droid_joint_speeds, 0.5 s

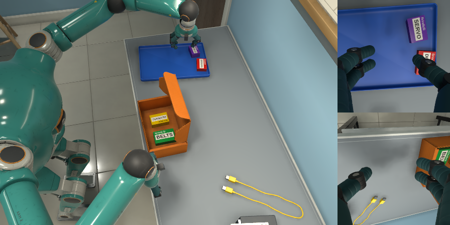R joints 102 88 -44 110 108 -91 -51, 505 -246 133, 14 26 -96, -23 95 22, 66, tips 0 -42 145, 12 41 147, -12 40 147. L joints 128 66 -83 67 -93 104 23, 637 355 112, 1 30 -95, 100 -5 -1, 56, tips 0 37 146, 12 -35 147, -12 -36 147. Torso joints 314. Base. Camera 524 -587 991, 3 56 -83, 100 -4 1

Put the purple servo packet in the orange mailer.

[0.00, 0.00, 0.00, 0.00, 0.00, 0.00, 0.00, 0.48, 0.000, 0.000, 0.000, 0.000, 0.000, 0.000, 0.000, 0.000, 0.000, 0.00, -0.45, -0.09, -1.17, -0.14, -0.03, -0.27, 0.56, 0.000, 0.000, 0.000, 0.000, 0.000, 0.000, 0.000, 0.000, 0.000, 0.000, 0.000, 0.000, 0.000]
